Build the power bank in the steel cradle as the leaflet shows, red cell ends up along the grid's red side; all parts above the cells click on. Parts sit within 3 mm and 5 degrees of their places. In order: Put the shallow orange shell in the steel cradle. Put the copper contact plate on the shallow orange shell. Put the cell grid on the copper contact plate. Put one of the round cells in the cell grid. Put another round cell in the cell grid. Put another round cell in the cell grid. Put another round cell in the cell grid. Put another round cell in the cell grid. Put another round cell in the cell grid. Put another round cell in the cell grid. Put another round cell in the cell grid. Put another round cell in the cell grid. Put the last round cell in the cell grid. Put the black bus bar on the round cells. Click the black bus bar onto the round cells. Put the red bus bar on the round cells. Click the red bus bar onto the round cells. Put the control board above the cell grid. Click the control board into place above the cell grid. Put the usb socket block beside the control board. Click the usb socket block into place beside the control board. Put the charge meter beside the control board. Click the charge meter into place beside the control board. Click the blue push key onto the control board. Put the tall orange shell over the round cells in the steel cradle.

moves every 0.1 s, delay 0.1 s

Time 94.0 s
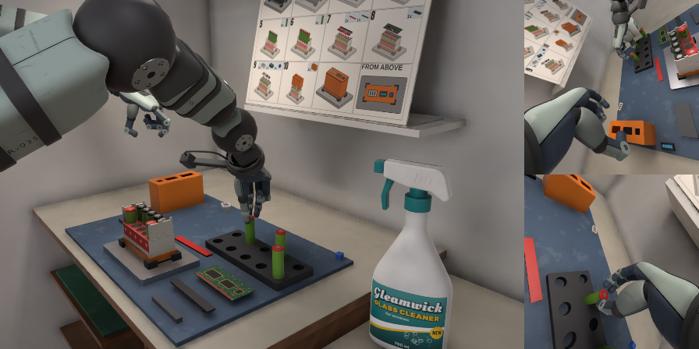C516 R491576445500600501530499595017t512524604i520553606m506553605r492534555e466498358 L435547493501600500401501517031t512491591i513430592m505463562r492466555e346482470

R500503498t500504500i500494500m500495500
Rt500499500i500493499m500495500
Ri500499499m500495500
Rt501506499i499497499m500499499
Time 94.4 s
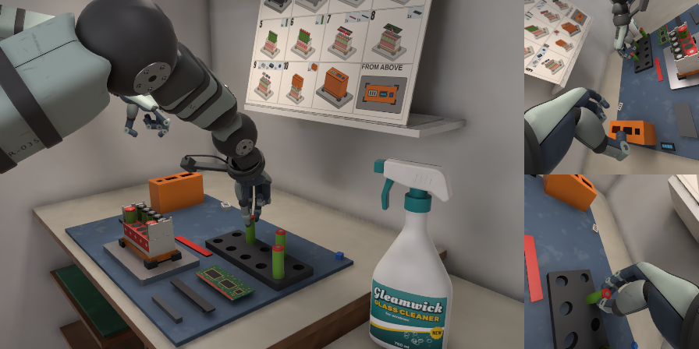C516 R491577445500600501530499595013t512523605i521549606m506549606r492534555e466498358 L435547493501600500401501517031t512491591i513430592m505463562r492466555e346482470

Rt502514496i499496498m499498498r500500498
R499499499
R499495499t501511497i499494498r500500497
R499489499i498493498m500496499
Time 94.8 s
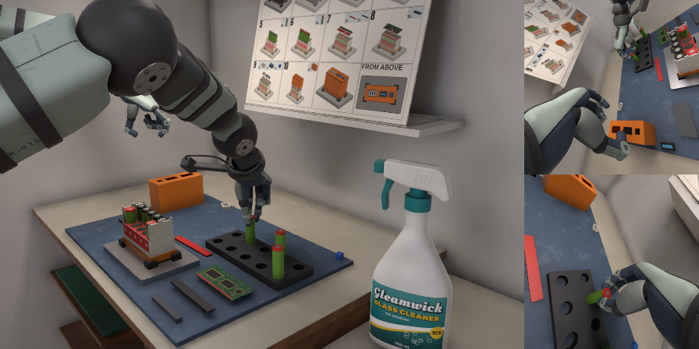C516 R491577445500600501530499595011t512526604i521550606m505549605r492534553e466498358 L435547493501600500401501517031t512491591i513430592m505463562r492466555e346482470

R496481498i498492498r500500498
R491475497501500499500t502510497m500495498r500500498e497489493
R479473495503500497500t502511497r500500498
R468473492503500496500r500500498
